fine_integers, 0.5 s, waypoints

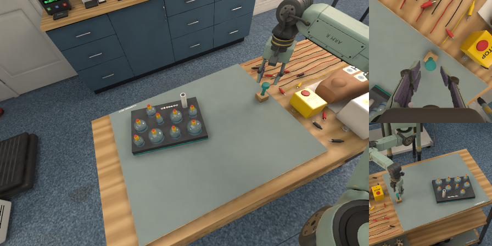R 739 -142 129, 0 0 -100, -71 -71 0, 47. Base. Camera 296 251 624, 57 -5 -82, -25 -96 -11
73904,-14197,12867,-28996,12024,-5,4694,0,0,0

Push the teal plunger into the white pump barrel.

73964,-14202,10046,-29014,12045,-17,4694,-19,-26,1
